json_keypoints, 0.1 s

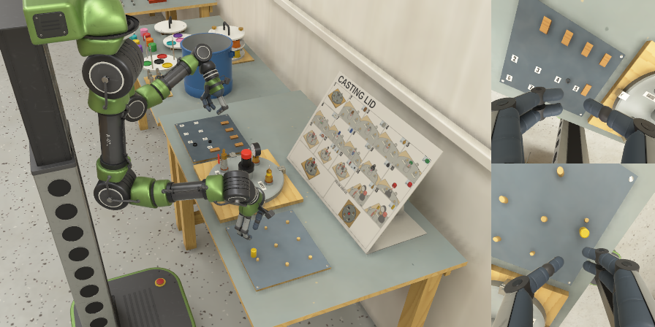R 403 -308 906, 0 1 -100, -86 -51 0, 27, tips 0 -23 145, 12 22 147, -12 22 146. L 487 302 972, 0 0 -100, 38 -92 0, 26, tips 0 22 129, 12 -21 131, -12 -21 131. Base. Camera -10 -1317 1987, 29 74 -60, 93 -36 1
{"right": {"points": [402.6, -309.1, 1026.3, 423.0, -296.2, 906.4, 382.5, -320.5, 906.2], "thumb": [0.0, -22.6, 145.0], "index": [11.5, 21.8, 146.9], "middle": [-11.5, 21.8, 146.2]}, "left": {"points": [487.0, 301.8, 1091.8, 496.0, 280.5, 971.8, 478.4, 323.1, 971.8], "thumb": [0.0, 22.4, 129.1], "index": [11.5, -20.7, 130.7], "middle": [-11.5, -20.9, 130.6]}, "base": [0.0, 0.0, 0.000]}

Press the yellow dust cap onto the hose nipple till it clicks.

{"right": {"points": [399.6, -343.0, 1001.8, 421.1, -333.9, 881.7, 377.2, -352.4, 881.9], "thumb": [0.0, -23.0, 144.9], "index": [11.5, 21.7, 147.0], "middle": [-11.5, 21.6, 146.3]}, "left": {"points": [487.3, 301.8, 1091.8, 496.3, 280.6, 971.8, 478.7, 323.2, 971.8], "thumb": [0.0, 21.7, 129.0], "index": [11.5, -20.2, 130.6], "middle": [-11.5, -21.0, 130.6]}, "base": [0.0, -0.2, 0.000]}
